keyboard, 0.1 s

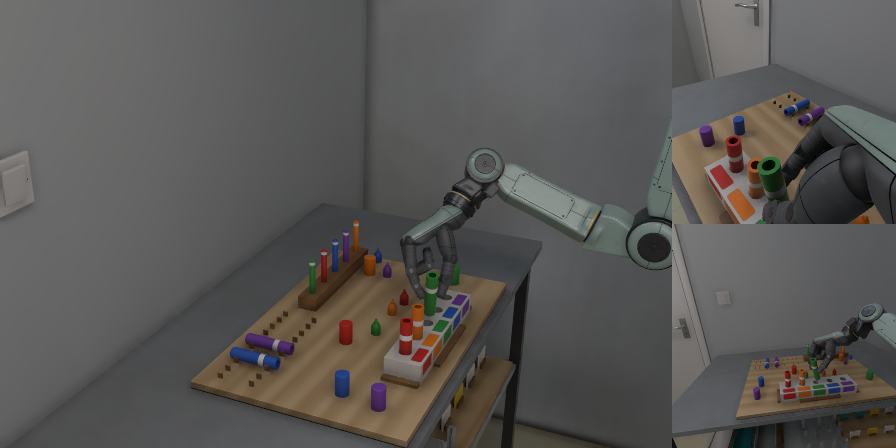R 179 771 1497, 5 86 -51, -100 0 -9, 8, tips 21 36 149, 21 73 151, 8 54 76, -14 52 67. Base. Camera 899, 0 39 92, 100 0 0

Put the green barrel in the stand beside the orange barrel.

> f2 x8
